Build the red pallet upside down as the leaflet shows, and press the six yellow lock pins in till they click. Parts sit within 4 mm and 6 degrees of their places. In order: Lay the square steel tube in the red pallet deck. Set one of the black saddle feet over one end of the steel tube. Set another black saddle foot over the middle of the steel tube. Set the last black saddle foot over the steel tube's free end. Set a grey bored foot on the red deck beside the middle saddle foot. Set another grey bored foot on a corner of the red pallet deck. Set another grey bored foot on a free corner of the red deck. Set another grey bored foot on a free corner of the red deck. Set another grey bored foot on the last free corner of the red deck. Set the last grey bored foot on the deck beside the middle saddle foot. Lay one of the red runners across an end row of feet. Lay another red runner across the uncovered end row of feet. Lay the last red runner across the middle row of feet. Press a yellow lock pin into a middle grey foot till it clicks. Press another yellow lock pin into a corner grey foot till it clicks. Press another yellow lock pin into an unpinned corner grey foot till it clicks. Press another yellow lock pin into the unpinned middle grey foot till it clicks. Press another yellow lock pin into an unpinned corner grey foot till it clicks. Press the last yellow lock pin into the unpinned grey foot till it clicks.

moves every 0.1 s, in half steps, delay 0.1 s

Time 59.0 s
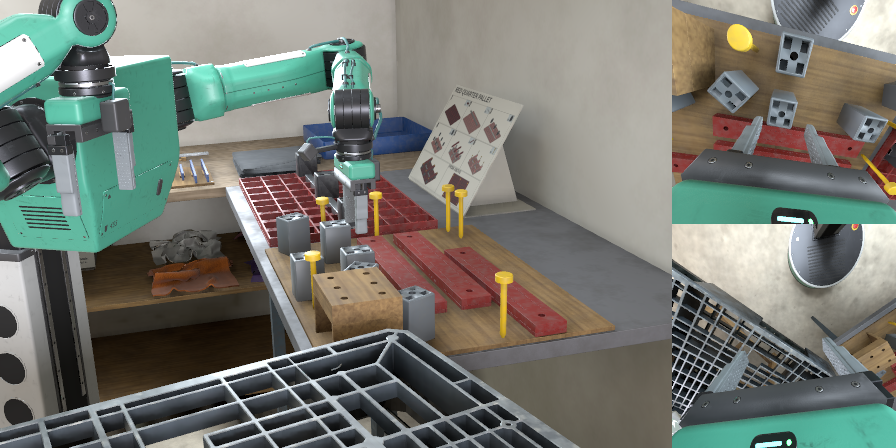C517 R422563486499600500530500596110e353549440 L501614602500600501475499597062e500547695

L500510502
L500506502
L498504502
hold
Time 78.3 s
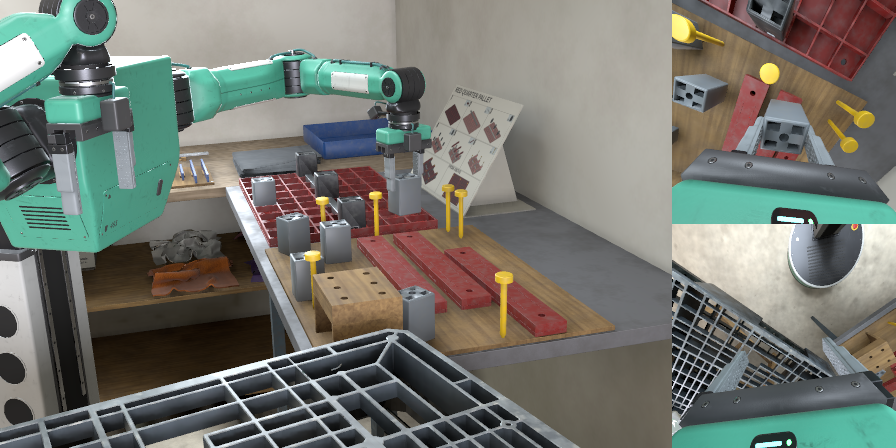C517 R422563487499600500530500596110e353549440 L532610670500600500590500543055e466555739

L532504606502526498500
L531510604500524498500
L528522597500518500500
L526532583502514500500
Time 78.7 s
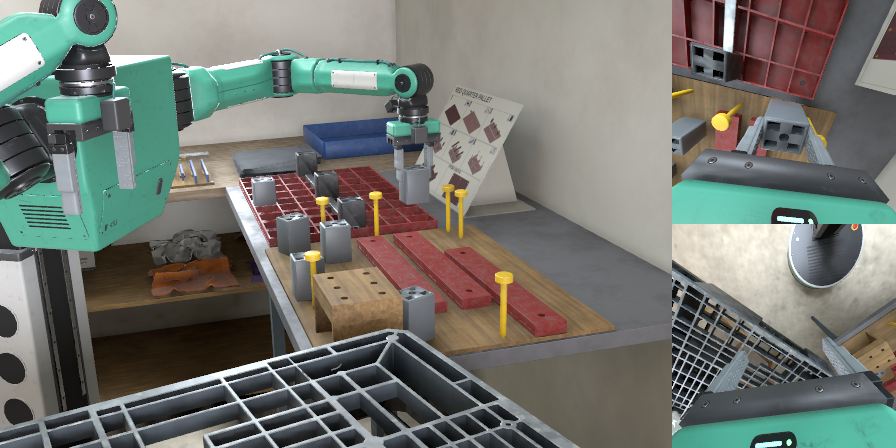C517 R422563487499600500530500596110e353549440 L539613693500600499597500525055e459557743

L515538554
L506536521
L499526504
L498514500
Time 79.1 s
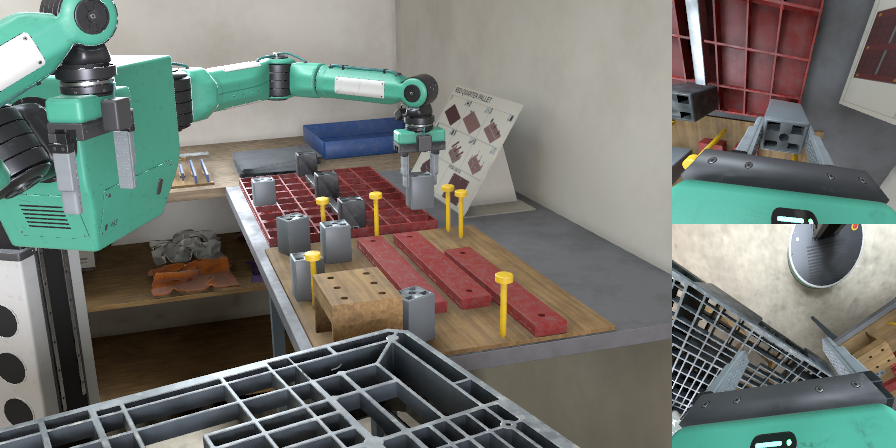C517 R422563487499600500530500596110e353549440 L542621703500600500598500521055e458558744

L498506498
L498504498
hold
hold
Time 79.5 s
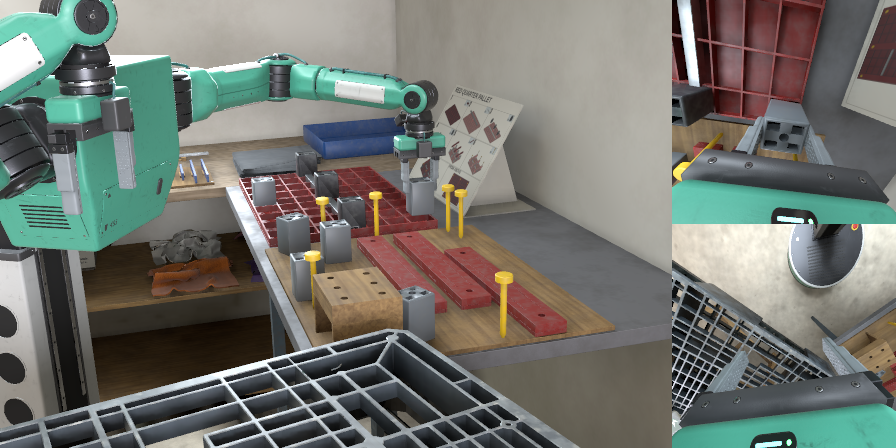C517 R422563487499600500530500596110e353549440 L542623703500600500598500521055e458558744

hold
L498498500
hold
L498498498
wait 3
L500504498490502504500
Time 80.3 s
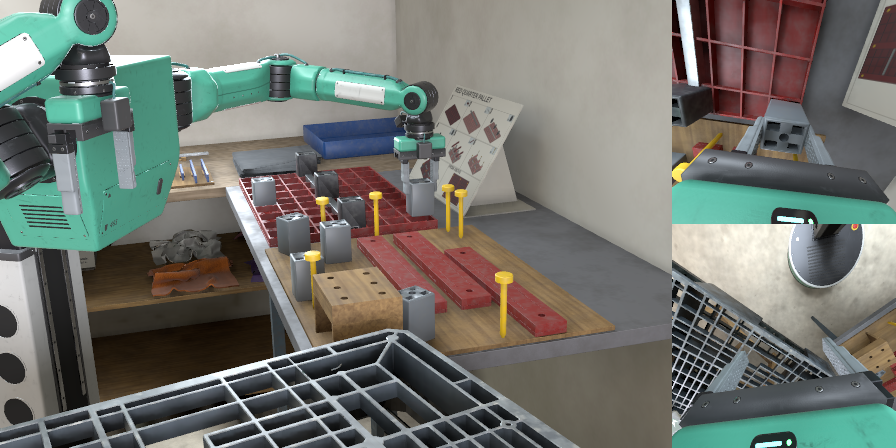C517 R422563487499600500530500596110e353549440 L542623703500600500598500521055e458559744

L499510496481502507500
L498510498487500504500
L498508500
L501504504
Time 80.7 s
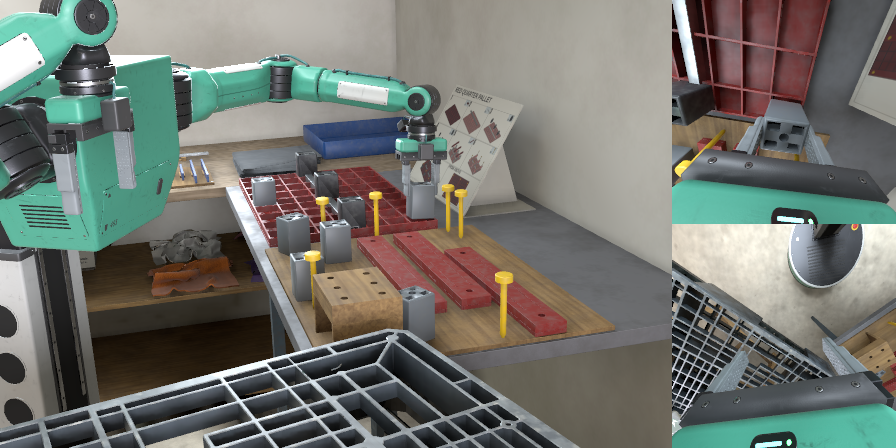C517 R422563487499600500530500596110e353549440 L542626702497600492598505520055e458559744

L503502508
L501504504506500497500
L498506498509500492500
L497508494509500492500
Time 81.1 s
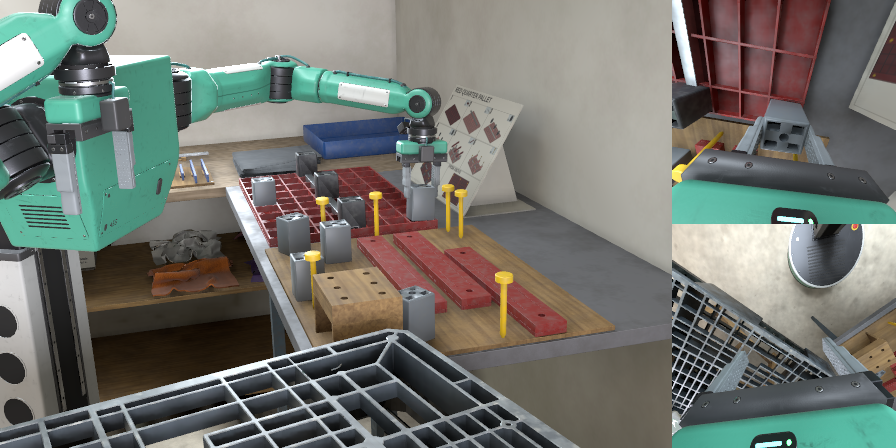C517 R422563487499600500530500596110e353549440 L543627703498600494598504521055e458559744

L497510492507502495500
L497512494506500497500e508496497
L497510496
L498504498
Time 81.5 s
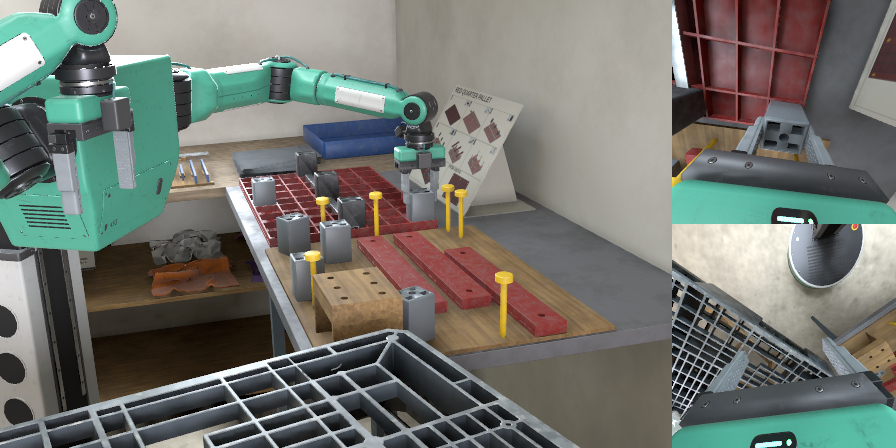C517 R422563487499600500530500596110e353549440 L542630702501600500598499521055e459559744

L498504498
hold
hold
L498504498498502500512
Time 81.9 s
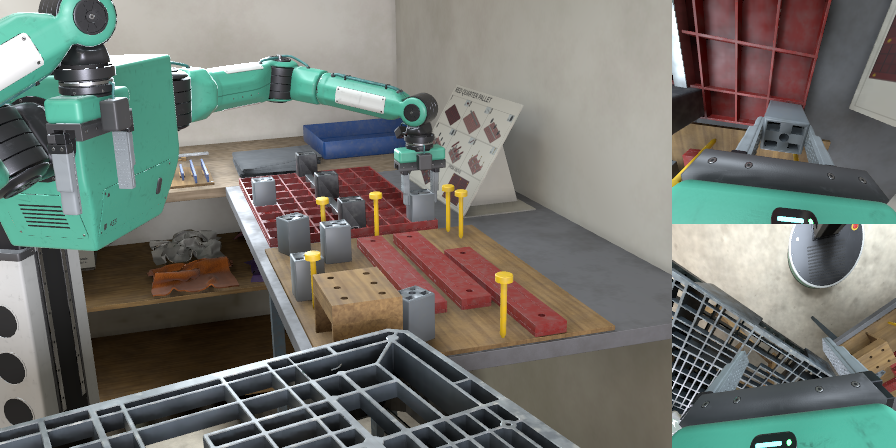C517 R422563486499600500530500596110e353549440 L542630702501600500598499521055e459559743

hold
hold
hold
L496484501
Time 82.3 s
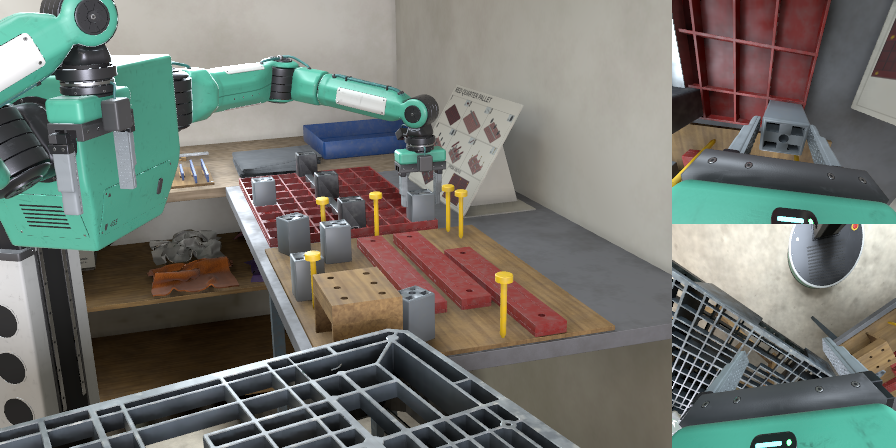C517 R422563487499600500530500596110e353549440 L542631702500600499598500520067e459559743

L496462501
L497440492
L496424476500498500500
L494424452500490500500
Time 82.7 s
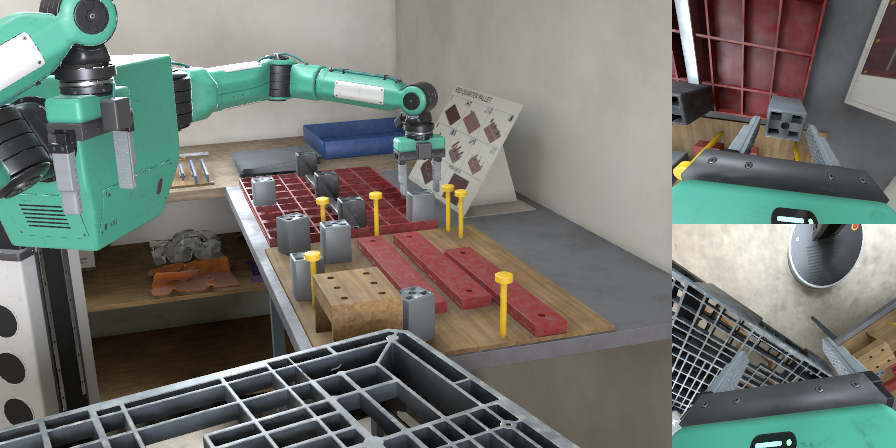C517 R422563487499600500530500596110e353549440 L542619700501600499598500521067e458558744

L490438425500476500500
Re500500500 L487456409500466500494e537488476
L488468403500462500500e542486471
L488476403500462500500
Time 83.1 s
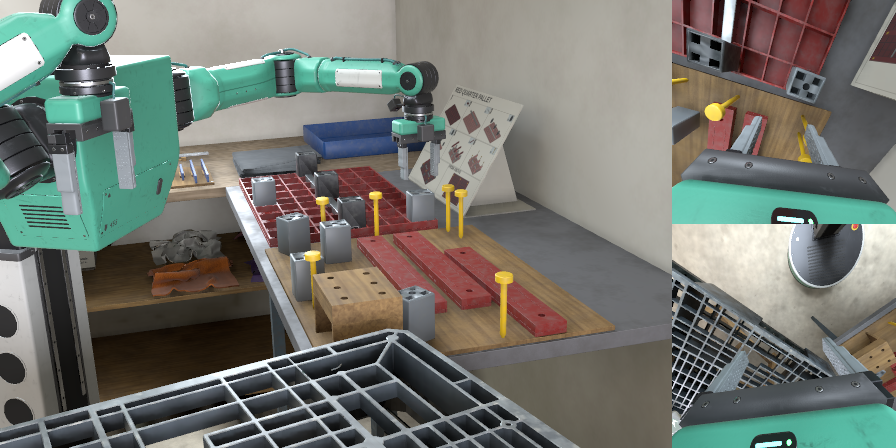C517 R422563486499600500530500596110e353549440 L540609681501600499591499543061e465555739

L486484403500464500500
L486488401500462500500
L486490403500462502500
L486492405498464502500e551492451
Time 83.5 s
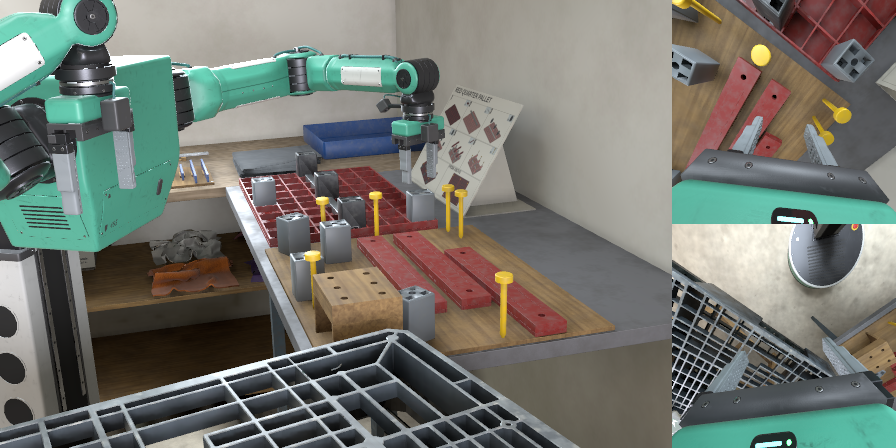C517 R422563486499600500530500596110e353549440 L537606660501600500575499566061e476554731

L488494403498462500500e550488447
L488496403500462500500
L486496403500464500500
L486496403500462500500
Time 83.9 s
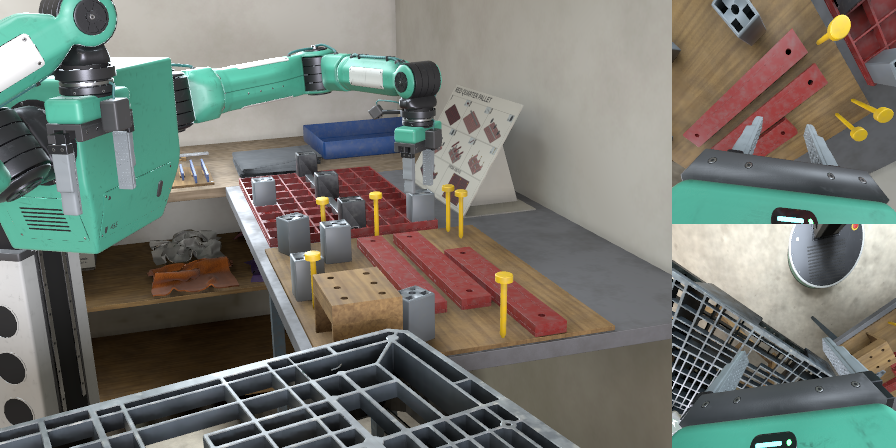C517 R422563486500600500530500596110e353549440 L535605638501600500554499584061e486552719

L486496405500462500500
L486496405500462500500
L488496405498462500500e541490426
L488496405498464498500
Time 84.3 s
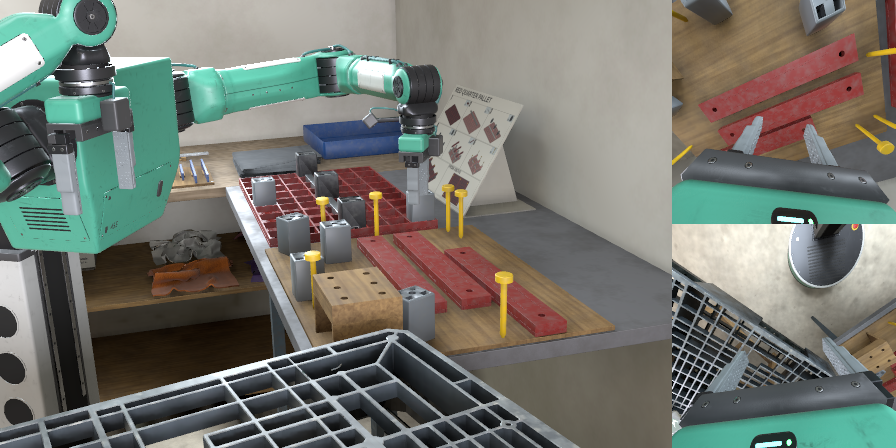C517 R422563486499600500530500596110e353549440 L532605617500600500527500596061e496551703

L486496405500464498500
L486498405500464500500
L488498405500462500500
L486498403498462500500e524494411
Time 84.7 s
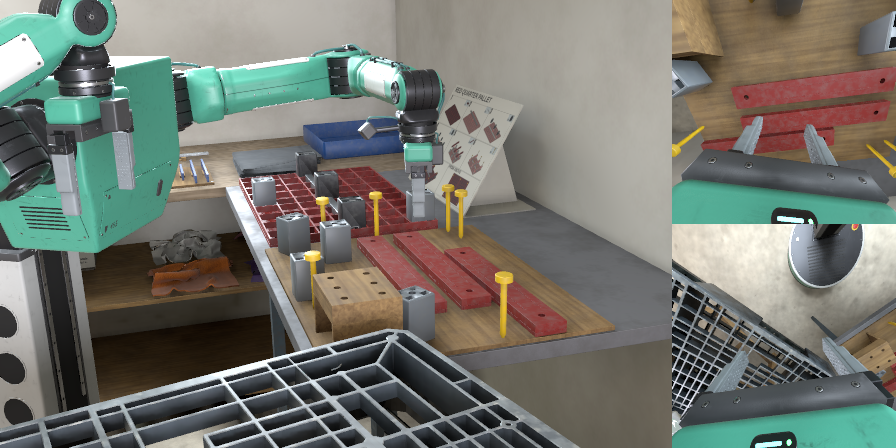C517 R422563486499600500530500596110e353549440 L530605595500600501499499600061e503551685

L486498405498464500500
L486500405500464500500
L486504405500462498500
L489506407498462498500
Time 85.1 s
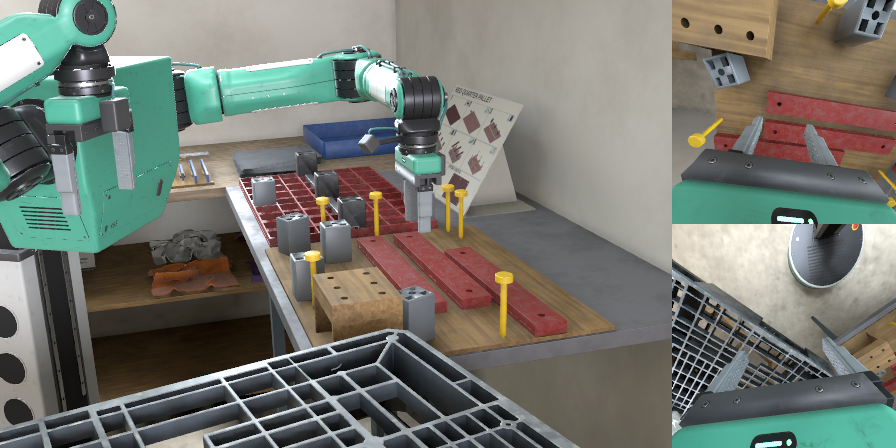C517 R422563486499600500530500596110e353549440 L527605573500600501471499596061e507550665

L488508405498462500500e501502407
L487516407500466500500
L487526411500472498500
L488534429498480498500
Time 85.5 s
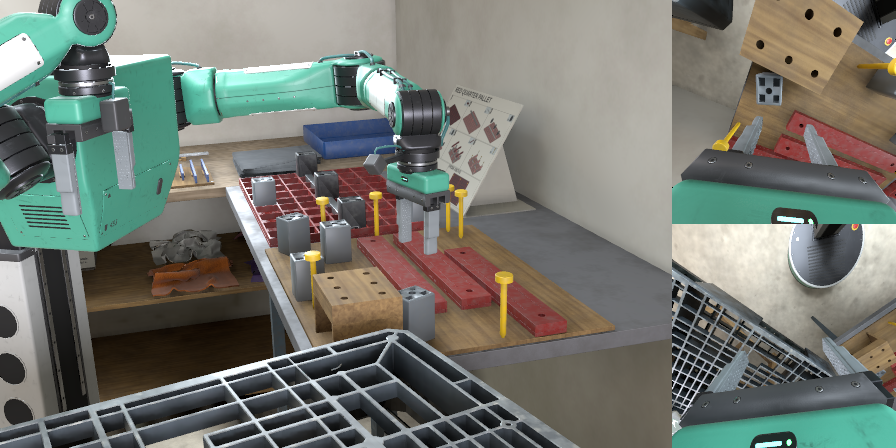C517 R422563486499600500530500596110e353549440 L524609552500600501447499585061e506552644

L493534459
L497530484
L499520496
L498510502500500500500
